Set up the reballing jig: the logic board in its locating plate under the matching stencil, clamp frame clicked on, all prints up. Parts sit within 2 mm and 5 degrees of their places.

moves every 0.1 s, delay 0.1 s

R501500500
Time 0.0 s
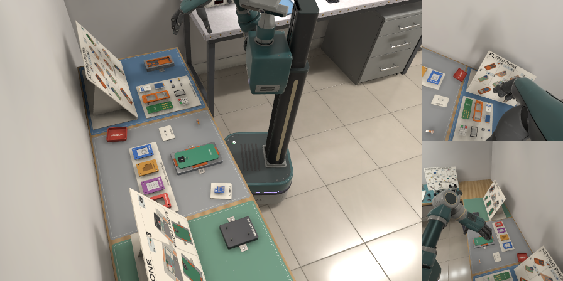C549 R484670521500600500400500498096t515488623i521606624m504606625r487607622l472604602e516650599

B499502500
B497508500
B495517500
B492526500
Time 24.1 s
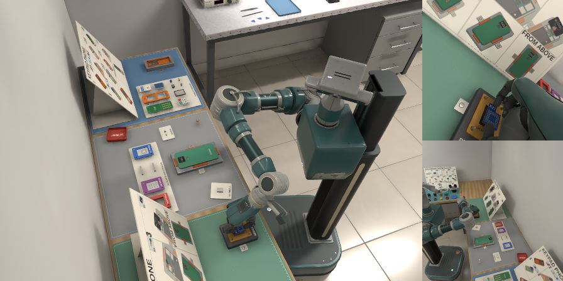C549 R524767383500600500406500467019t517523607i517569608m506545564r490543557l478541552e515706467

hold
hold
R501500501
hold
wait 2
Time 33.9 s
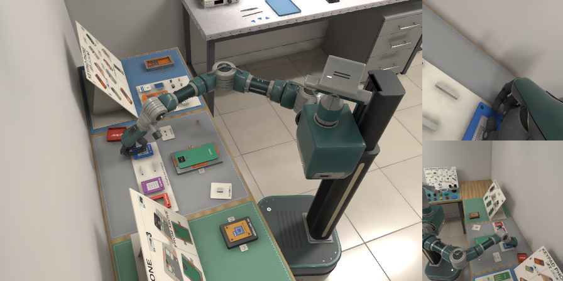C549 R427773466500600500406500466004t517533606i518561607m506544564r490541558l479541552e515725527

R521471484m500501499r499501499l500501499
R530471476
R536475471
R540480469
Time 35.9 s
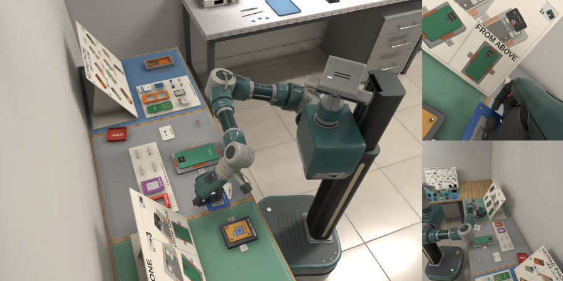C549 R499756401500600500406500466005t518533607i518561607m506545563r489542556l478542551e510707490

R533511463
R526511470
R517509479
R509504490
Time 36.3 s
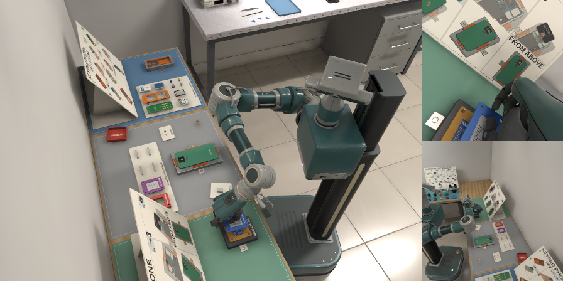C549 R514761384500600500406500466005t518533607i518561607m506545563r489542556l478542551e513708472

hold
hold
hold
R501500500t500507496r500501500
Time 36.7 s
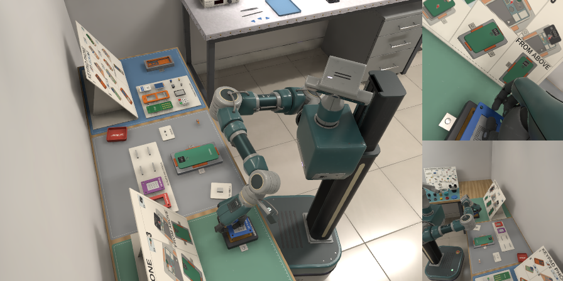C549 R516762381500600500406500466005t518533607i518561607m506545563r489542556l478542551e514708469

hold
R501500501
R500501501
hold
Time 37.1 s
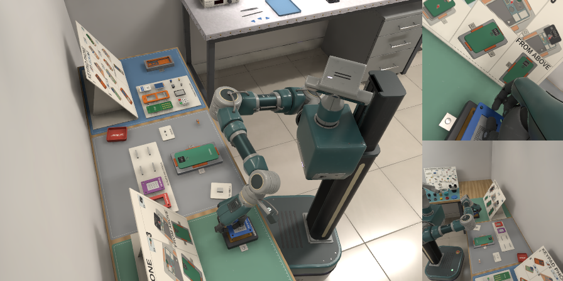C549 R517762381500600500406500466005t518533606i518561607m506545563r490543556l478542551e514708469

hold
R501499501
hold
R501503500
R501510500500499500500
R501513500500498500500
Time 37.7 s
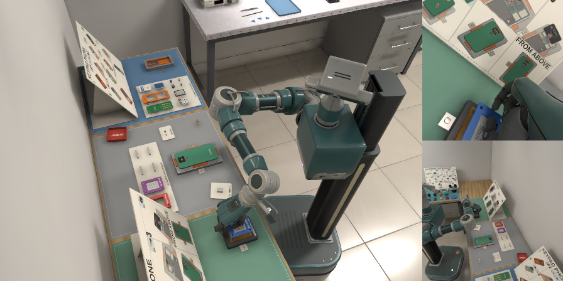C549 R516763381500600500406500466005t518533606i518561608m506545563r490543556l478542551e514708469

R500512501
R500510500
R501509500
R501507500t500503499i501497499
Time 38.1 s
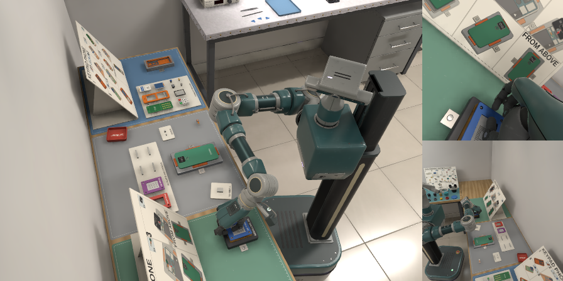C549 R516768381500600500407500464005t517533606i518561608m506545563r490543556l478542551e513711469

Rt501500500i500499500
Rt500499500i500501500
Rt500498500i499502500
Rt500497500i500503500
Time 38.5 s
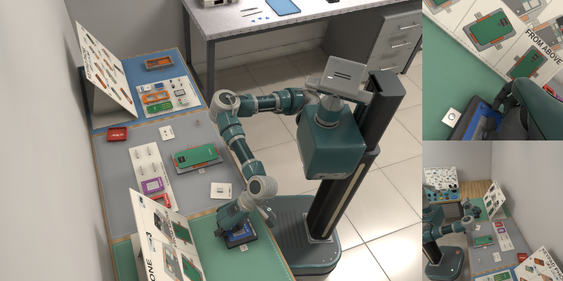C549 R516770381500600500407500464005t518533606i518561608m506545563r490543556l478542551e513712469

Rt499494501i499506500m500499504r500498503l501498502
Rm500498507r500497504l500499503
Rt499496500i499504500m500498507r500498507l501498506
Rm500499507l500499503
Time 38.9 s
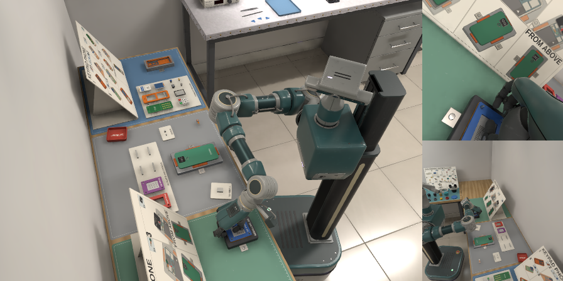C549 R516770381500600500407500464012t517528607i518565608m506545565r490542557l478541552e513712469

Rm500500505r500499503
Rr500500502l501499503
Rr500500502
Rr500500502
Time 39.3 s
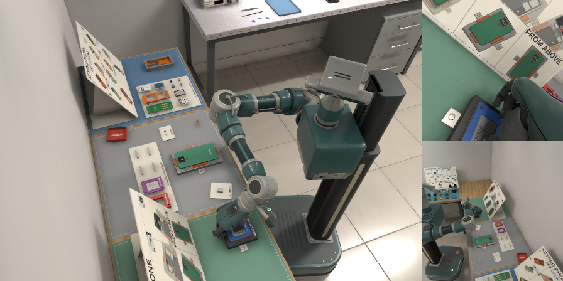C549 R516770381500600500407500464015t517526607i517568608m506543573r490540563l478539556e513712469

Rr500500502l500500502
hold
R501498500
R501495500
R501490501
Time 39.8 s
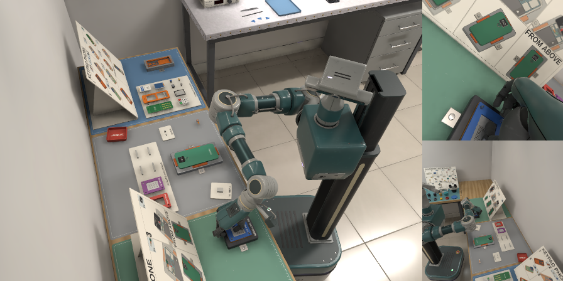C549 R516770381500600500407500464015t517526607i517568608m506543574r490540566l479539560e513712469

R500484501
R499482502
R497483502
R497488502
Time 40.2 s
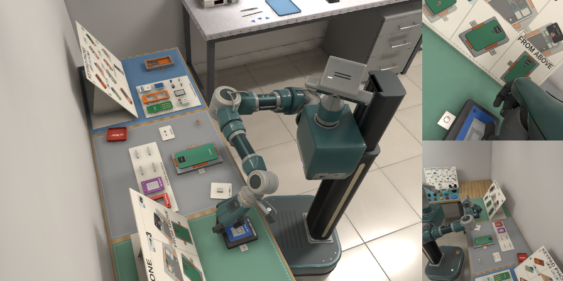C549 R516763382500600500407500464015t517526607i517568608m506543574r490540566l479539560e513709470

hold
R501498500
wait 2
Rt501499501i500501502m500500501
Rt501494509i500509511m499501512
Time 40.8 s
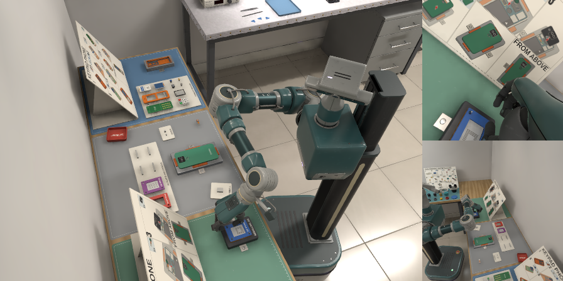C549 R515761382500600500407500464015t517526607i517568608m506543574r490540566l479539560e513707471

Rt501481517i502523517m498514535
Rt499470516i502532514m499544548
Rt500470508i505527505m501558538
Rt498480500i506514499m502547517
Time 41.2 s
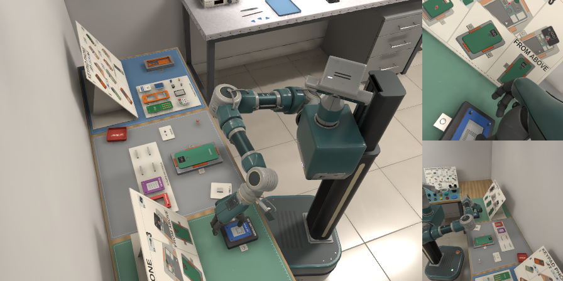C549 R515761382500600500407500464050t518508623i518591625m505556609r490540566l479539560e513707471

Rt498491498i505504499m502527502
Rt498496499
hold
hold
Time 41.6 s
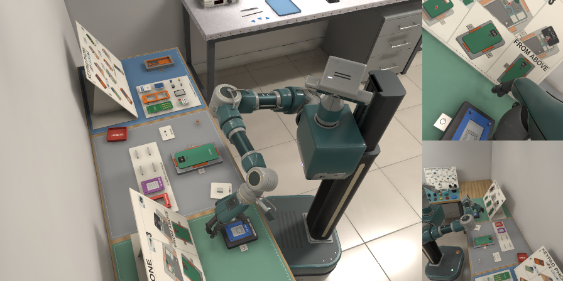C549 R515761382500600500407500464096t515488623i524605625m507606626r490540566l479539560e513707471

R497494511t500502501i500498501m500498500e497500511
R492487524t500505501i500495501m500495500e494498526
R484484541
R476484552t500507501i500495500m500495500
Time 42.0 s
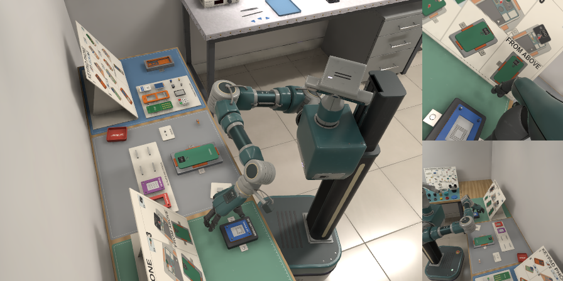C549 R513758388500600500407500464096t515490624i524601626m507603625r490540566l479539560e512707476

R469488553500501500500i500496500m500495500
R463493547m500495500
R458497536
R453500526
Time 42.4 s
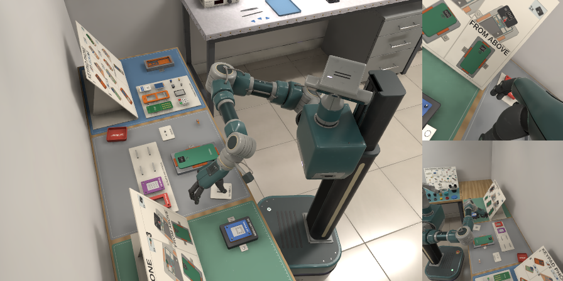C549 R498754410500600499406500465086t515496624i524597626m507597625r490540566l479539560e511706499

R448503514
R444505505
R441509495t500503501i500497500m500497500r500500499l500500499
R441513488500501501500t500501500i500499500m500499500r501500500l501500500
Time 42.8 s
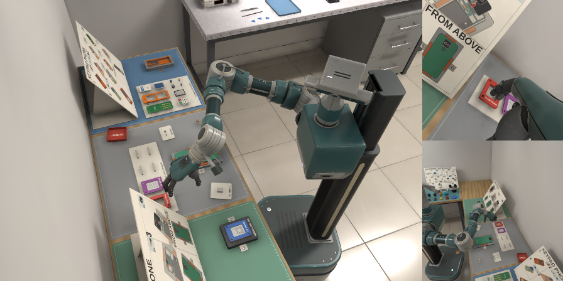C549 R475755415501600500406501465085t515496624i524597626m507597625r490540566l479539560e511710507

R452515485t500505501i500499500m500498500r500500499l500500499
R467512486t500499499i500502500m500501500r500500501l501500500
R485507491i500501500
R496502496
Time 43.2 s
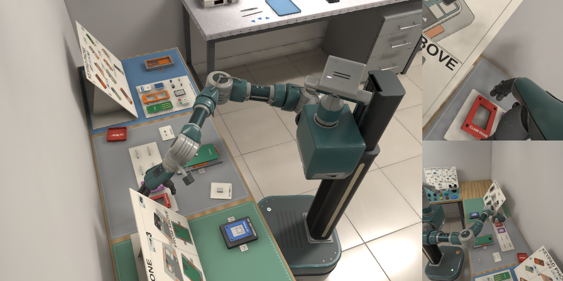C549 R458760410501600500406501466081t515500625i524595626m507595625r490540566l479539559e509715498

Rm500501500
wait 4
R502499499
hold
R501499499
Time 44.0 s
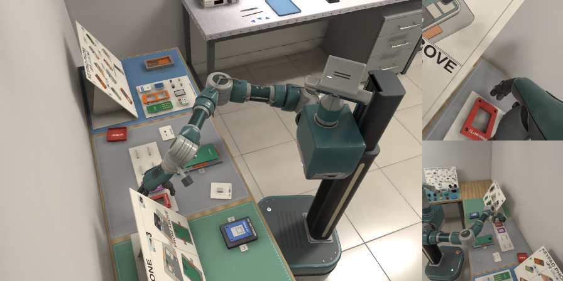C549 R457761410500600500406500466084t515497624i524596626m507596625r490540567l479539559e509715497

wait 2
R500506500
R498512501
R499516501
R500515500
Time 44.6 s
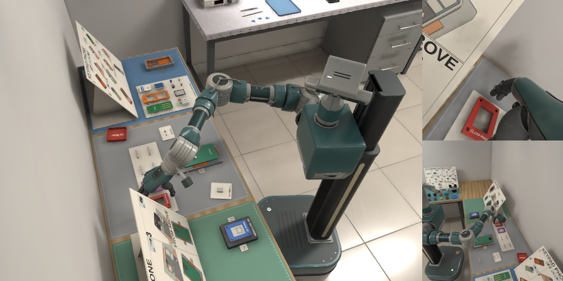C549 R456763410500600500406500466084t515497624i524596626m507596625r490540567l479539559e509716497

R501512499
R501509500
R501505500
hold
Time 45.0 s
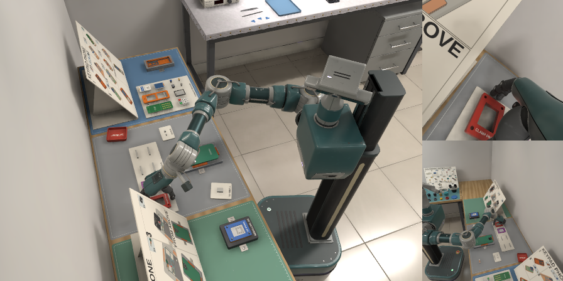C549 R456769410500600500406500466084t515497624i524596626m507596625r490540567l479539559e508719497

hold
Rt500507500i500495500m500495500
Rt500512500i500490500m500489500
Rt500513500i500489500m500488500
Rt500501500i500495500m500493500
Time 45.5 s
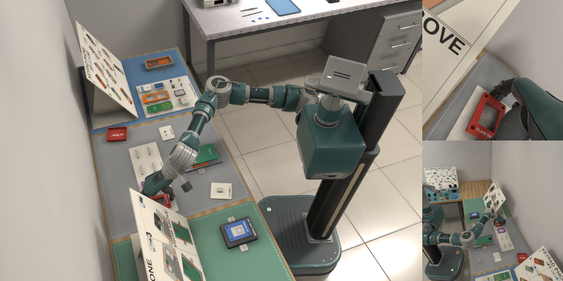C549 R456769410500600500406500466078t515500624i524593626m507594625r490540567l479539559e508719497

Rt500517500i499495500r500500498l500500499
Rt502535497i499488500m499488498r500500497l500500498
Rt503549491i498481499m499481496l500500497
Rt503545491i499479499r500500497
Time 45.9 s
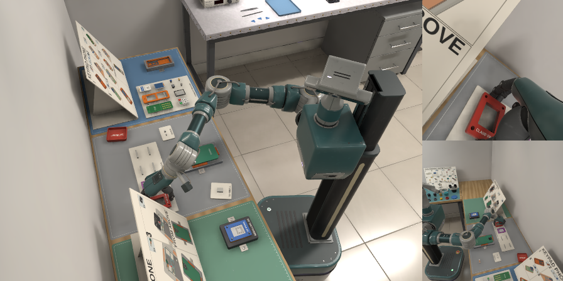C549 R456769410500600500406500466071t515504624i524590625m506590626r490540565l479539558e508719497

Rt503545490i499477498m500477495r500500497l501501497
Rr500500497
Rr500500497l501501498
Rr500500497l500500498
hold
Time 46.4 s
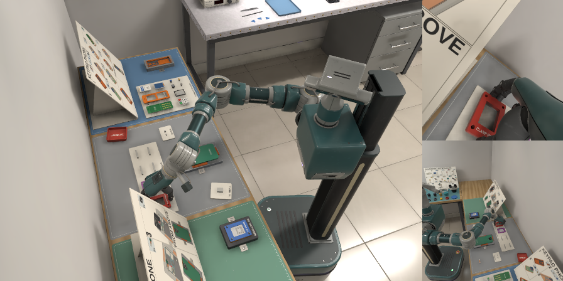C549 R456769410500600500406500466069t515505625i524590625m507590625r490540560l479540554e508719497

R501496499i498477499r500501497l500500498
R501490499
R508482502
R520476507r500501499l500501499
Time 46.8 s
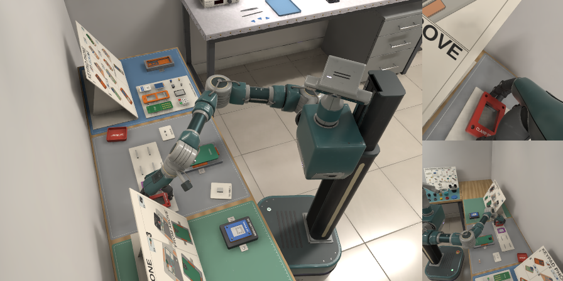C549 R456767410500600500406500466069t515505625i524590625m507590625r490541557l479540552e508718497

R534473512
R548475514
R556481512r499501499l500501499
R558487507
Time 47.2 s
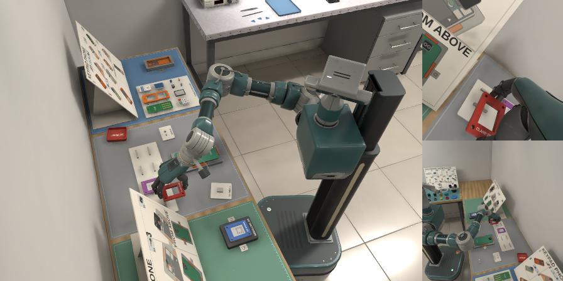C549 R472756415500600499406499466069t515505625i524590626m507590625r490541557l479541551e510712505

R556493499
R554496492
R551499484
R548501477
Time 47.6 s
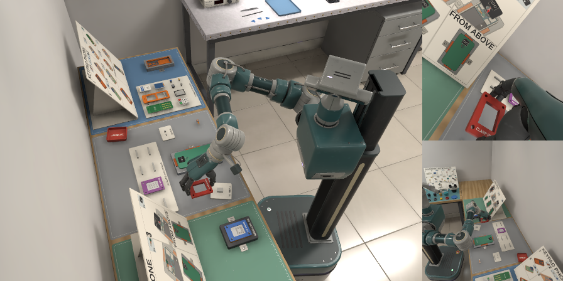C549 R495753415500600499406499466069t515505625i524590626m507590625r490542556l478542551e511707508

R545504470e498497460
R543506463e499499452
R539509456e502500445
R535511451e506502441
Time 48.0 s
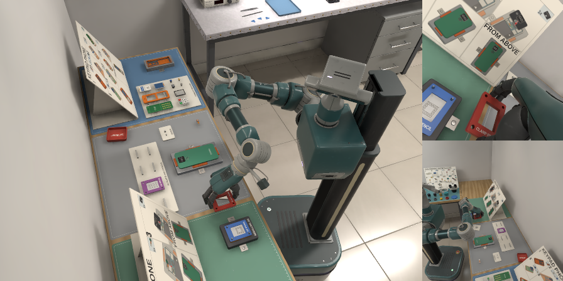C549 R513755401500600500406500466069t515505625i524590626m507590625r490542556l478542551e511705492

R528513455
R520512465
R511508479
R505504492500500500500
